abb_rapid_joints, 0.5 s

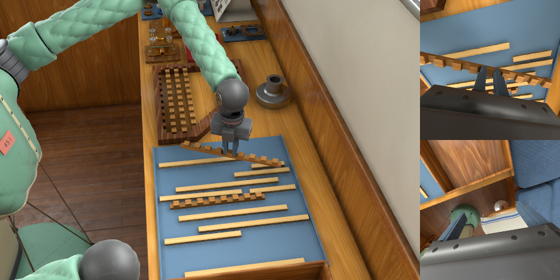R joints 7 106 7 111 110 -97 23, 568 -609 1074, 0 0 -100, 0 -100 0, 110. L joints 112 22 -111 95 110 -76 139, 788 -25 928, 0 0 -100, 95 -30 0, 16. Torso joints 510. Base. Camera 706 -942 1871, 2 71 -70, 100 -2 0
T_ROB_R: MoveAbsJ [6.9,105.5,7.4,111.3,109.6,-97.1,22.6], vmax, fine, tool0;
T_ROB_R: g_MoveTo 110.0;
T_ROB_L: MoveAbsJ [112.5,22.2,-111.1,94.7,109.8,-76.2,139.1], vmax, fine, tool0;
T_ROB_L: g_MoveTo 16.0;
Set_torso [509.9];
Set_base [0.0,0.0,0.0];

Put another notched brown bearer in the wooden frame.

T_ROB_R: MoveAbsJ [6.9,105.5,7.3,111.2,109.4,-97.1,22.5], vmax, fine, tool0;
T_ROB_L: MoveAbsJ [112.9,32.8,-110.9,103.0,106.6,-78.0,116.3], vmax, fine, tool0;
T_ROB_L: g_MoveTo 0.0;
